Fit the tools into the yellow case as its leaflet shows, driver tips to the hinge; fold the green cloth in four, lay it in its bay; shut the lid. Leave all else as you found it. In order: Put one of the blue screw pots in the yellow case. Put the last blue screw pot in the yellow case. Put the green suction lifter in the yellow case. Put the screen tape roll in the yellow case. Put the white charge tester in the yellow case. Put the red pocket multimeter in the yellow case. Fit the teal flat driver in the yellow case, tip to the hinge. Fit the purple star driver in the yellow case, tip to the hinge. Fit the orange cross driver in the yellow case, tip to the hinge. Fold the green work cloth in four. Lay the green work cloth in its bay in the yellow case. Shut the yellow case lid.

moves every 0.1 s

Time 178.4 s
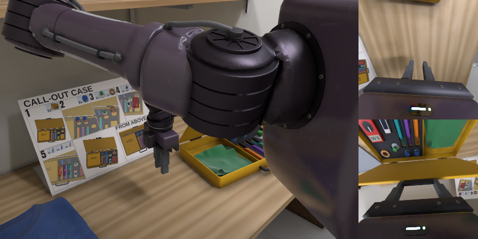C526 R566584478468580551416500446080e656502422 L489619415500600500554500416023e450514362

R524532462489500493500
R522537464489500492500
R520540468489500492500e499517506
R518544472489500492500
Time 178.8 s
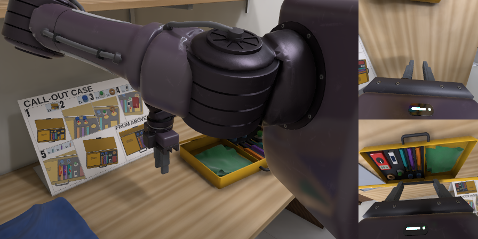C526 R574599465475589539416500446080e659507423 L489619415500600500554500416023e450514362

R516547475489500493500
R512547481489500493500
R509544485490500493500e485525512
R506538490492500495500
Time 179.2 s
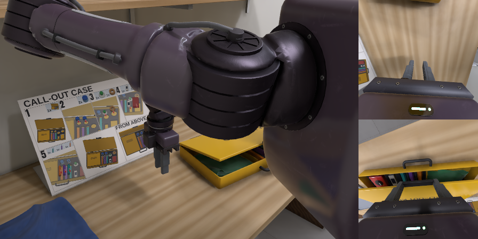C526 R580619456484595525416500446080e655516426 L489619415500600500554500416023e450514363

R505533493492500495500
R502522497495500497500
R501515498497500497500
R501509498497500498500
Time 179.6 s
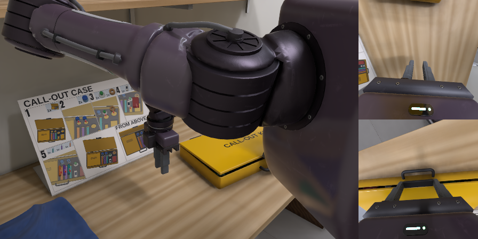C526 R581631455489598516416500446080e650522429 L489619415500600500554500416023e450514363

R501505499497500498500
R501502499
R501502499
R501502499
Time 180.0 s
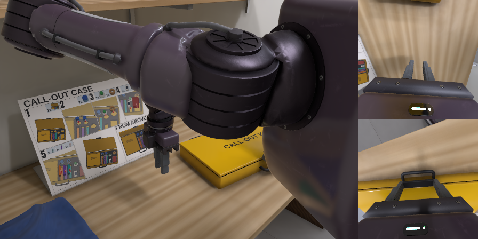C526 R581633455491598515416500446080e648523430 L489619415500600500554500416023e450514362

R501502499
R501502499
R500502499
hold
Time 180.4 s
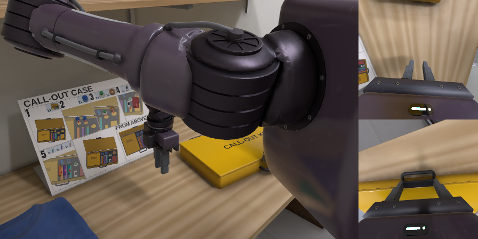C526 R581634455491598515416500446080e648523430 L489619415500600500554500416023e450514362

hold
hold
R500498499
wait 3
R500498499
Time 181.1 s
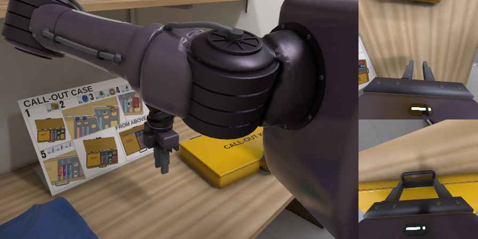C526 R581633455491599514416500446080e648523430 L489619415500600500554500416023e450514362

hold
hold
hold
R500500499500500500518
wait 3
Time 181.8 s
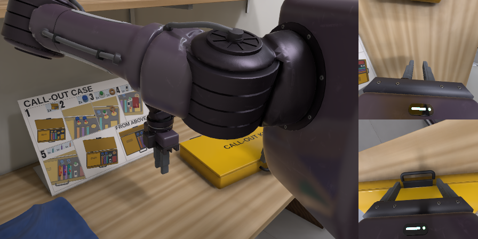C526 R581633454491599514416500446098e648523430 L489619415500600500554500416023e450514362

R501499499
hold
R501496499
R502484497501500500500
R503470495501500500512
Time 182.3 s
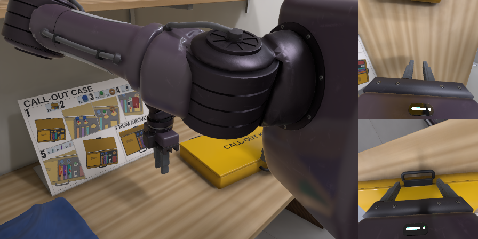C526 R581630454491599515416500446098e649522429 L489619415500600500554500416023e450514362

R504457495
R503451495
R502455497
R501464498e503482495
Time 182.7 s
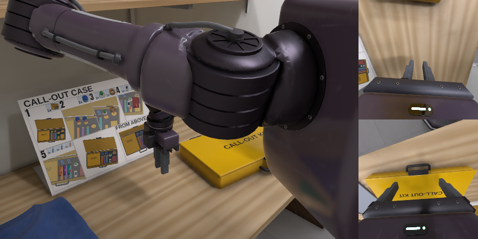C526 R582613453491598515416500446110e655513426 L489619415500600500554500416023e450514362

R501480498
hold
hold
hold
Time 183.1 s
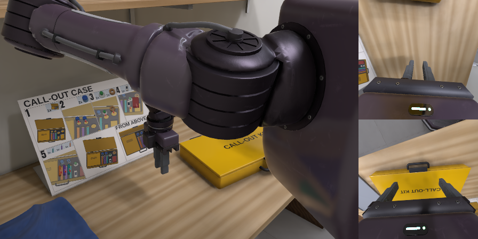C526 R583606452491598515416500446110e656510425 L489619415500600500554500416023e450514363

hold
hold
hold
hold
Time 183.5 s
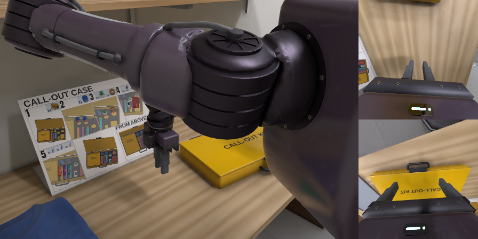C526 R583606452491598515416500446110e656510425 L489619415500600500554500416023e450514363

hold
hold
hold
hold
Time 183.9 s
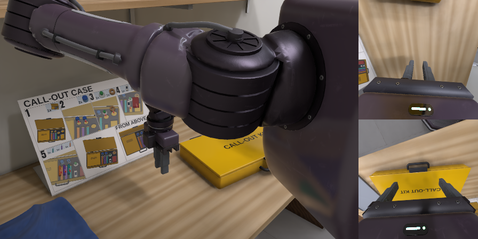C526 R583606452491598515416500446110e656510425 L489619415500600500554500416023e450514362

done
